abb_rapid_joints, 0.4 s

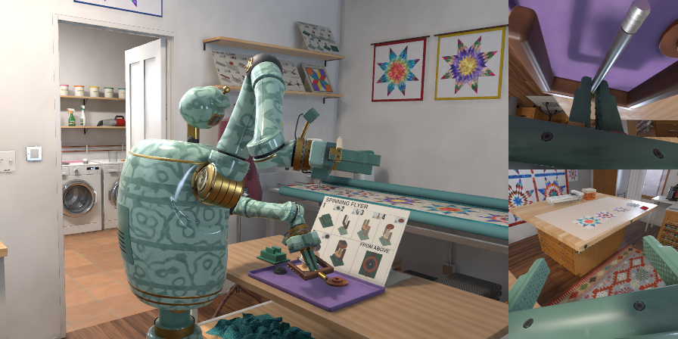R joints 167 4 84 136 -34 -95 60, 237 -613 1326, 82 -56 -12, -52 -82 25, 110. L joints 62 21 -74 91 86 -69 -7, 482 -41 906, 12 -55 -82, 99 5 11, 7. Torso joints 361. Base. Camera -362 -1344 1411, 42 90 -11, 91 -42 2
T_ROB_R: MoveAbsJ [167.2,3.7,83.8,136.2,-33.7,-95.4,60.3], vmax, fine, tool0;
T_ROB_R: g_MoveTo 110.0;
T_ROB_L: MoveAbsJ [62.2,20.6,-74.2,90.7,86.2,-69.3,-7.5], vmax, fine, tool0;
T_ROB_L: g_MoveTo 6.8;
Set_torso [361.2];
Set_base [0.0,0.0,0.0];

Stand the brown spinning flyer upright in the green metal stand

T_ROB_R: MoveAbsJ [167.2,3.6,83.7,136.3,-33.7,-95.4,60.3], vmax, fine, tool0;
T_ROB_L: MoveAbsJ [72.9,27.7,-79.4,101.7,91.6,-86.8,-13.0], vmax, fine, tool0;
T_ROB_L: g_MoveTo 0.0;
